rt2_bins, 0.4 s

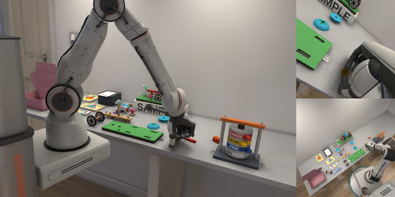R 482 -225 2, 0 0 -100, 97 22 0, 10, tips 24 44 155, 25 89 157, 9 62 105, -14 57 94, -30 56 85. Base. Camera -429 -768 532, 75 59 -28, 63 -78 5

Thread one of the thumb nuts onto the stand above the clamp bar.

0 128 128 126 128 128 128 255 128 126 127 128 125 125 128 127 125 128 128 125 128 128 125 128 128 128
